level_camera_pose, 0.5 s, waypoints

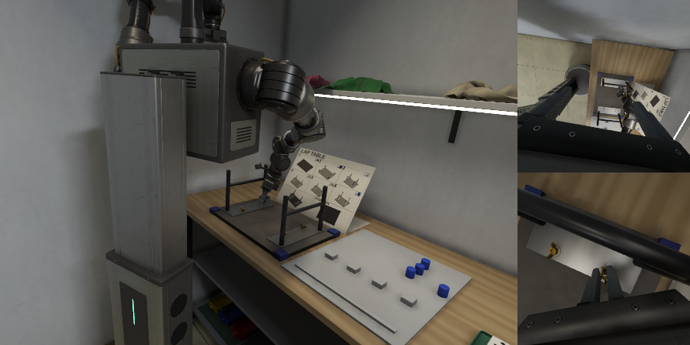R 47 521 1307, -32 94 9, 27 0 96, 12. L -201 -71 1340, 0 100 0, 83 0 55, 110. Base. Camera 573, 2 29 96, 100 -6 0
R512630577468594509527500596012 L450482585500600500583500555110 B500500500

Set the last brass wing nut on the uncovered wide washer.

R511632576468594509527500596000
